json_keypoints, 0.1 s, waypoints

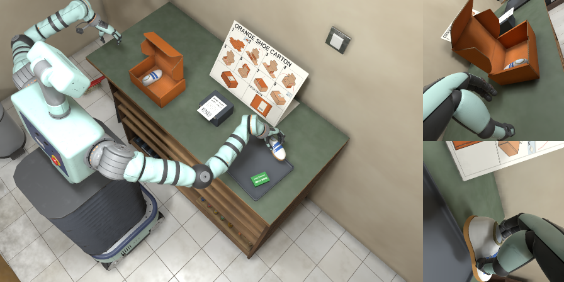R 630 -516 92, -8 -52 -85, 99 -15 0, 36, tips 14 17 104, 18 67 105, 4 64 106. L 467 352 162, 0 0 -100, -65 76 0, 52, tips 13 -7 104, 18 -72 105, 3 -72 105. Base. Camera -123 -795 1503, 36 30 -88, 70 -72 4
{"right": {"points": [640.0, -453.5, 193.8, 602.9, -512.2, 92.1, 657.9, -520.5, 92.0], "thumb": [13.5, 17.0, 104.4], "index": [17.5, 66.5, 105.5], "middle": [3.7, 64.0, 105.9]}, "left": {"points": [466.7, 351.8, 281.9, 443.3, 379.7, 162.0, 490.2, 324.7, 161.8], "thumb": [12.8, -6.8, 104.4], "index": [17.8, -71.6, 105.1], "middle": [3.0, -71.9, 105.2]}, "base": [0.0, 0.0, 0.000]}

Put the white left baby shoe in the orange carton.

{"right": {"points": [594.5, -399.1, 201.0, 573.9, -463.9, 100.0, 615.1, -463.3, 99.7], "thumb": [13.3, 32.4, 101.2], "index": [17.3, 62.6, 105.1], "middle": [3.8, 51.8, 102.0]}, "left": {"points": [467.4, 353.3, 281.3, 443.2, 380.4, 161.3, 490.3, 325.5, 161.2], "thumb": [12.9, -6.9, 104.4], "index": [18.5, -70.7, 105.0], "middle": [3.0, -71.8, 105.1]}, "base": [0.0, -0.7, 0.000]}
